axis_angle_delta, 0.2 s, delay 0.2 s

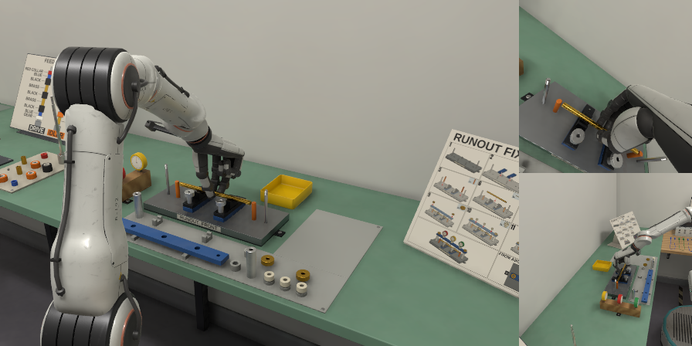R 661 199 53, 1 0 -100, 100 -2 1, 5, tips 22 54 176, 34 81 178, 10 81 178, -14 60 80, -31 59 72. Base. Camera -307 -487 651, 79 45 -42, 49 -87 0

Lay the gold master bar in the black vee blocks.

position: 0.0 0.1 -0.7; rotation: -0.16 -0.90 0.41 0.1; gripper: 0.0; thumb: 0.3 2.8 -1.2; index: -0.3 -1.5 -0.6; middle: -0.2 -1.5 -0.8; ring: 0.0 0.0 0.0; little: 0.1 0.0 0.0
base: 0.0 0.0 0.0
